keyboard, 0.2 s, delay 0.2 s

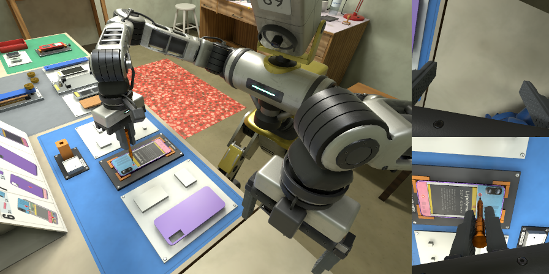R -183 426 451, 0 100 0, -55 0 -84, 13. L 127 346 171, 0 100 0, 73 0 -68, 110. Base. Camera 523, 3 66 75, 100 -4 0

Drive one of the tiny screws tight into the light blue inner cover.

R> d1 s1 e24 x13
